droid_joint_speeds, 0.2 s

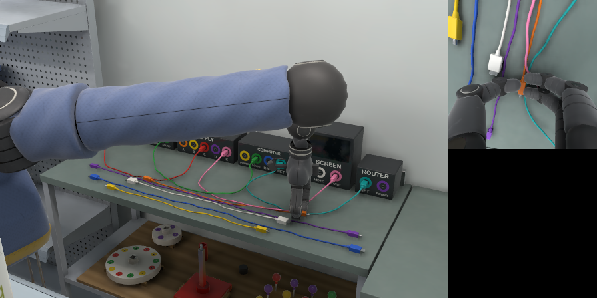R joints 108 57 -122 102 -71 5 106, 735 -460 6, 1 0 -100, 89 46 1, 4, tips 0 -14 158, 15 12 158, -15 13 161. Torso joints 675. Base. Camera -396 -1181 824, 68 60 -42, 65 -76 -2

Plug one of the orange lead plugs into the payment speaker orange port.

[0.09, 0.00, -0.03, 0.03, -0.03, 0.04, 0.02, 1.00, 0.000, 0.008, -0.007, 0.000, 0.000, 0.000, 0.000, -0.008, -0.002, 0.006, 0.000, 0.000, 0.00]
